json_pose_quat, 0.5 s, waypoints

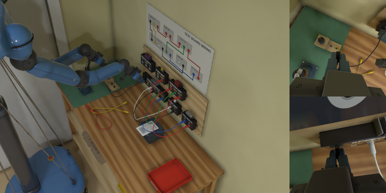R 769 -113 141, 58 0 -81, 0 -100 0, 10. L 576 41 245, 55 14 -82, 25 -97 0, 10. Base. Camera -59 -1437 1437, 40 62 -68, 84 -54 0
{"right": {"position": [0.769, -0.113, 0.141], "rotation": [0.000, 0.952, 0.000, 0.306], "gripper": 0.010}, "left": {"position": [0.576, 0.041, 0.245], "rotation": [0.038, -0.947, -0.120, -0.296], "gripper": 0.010}, "base": [0.000, 0.000, 0.000]}

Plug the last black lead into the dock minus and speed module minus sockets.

{"right": {"position": [0.764, -0.112, 0.143], "rotation": [0.000, 0.952, 0.000, 0.307], "gripper": 0.022}, "left": {"position": [0.574, 0.040, 0.246], "gripper": 0.000}}
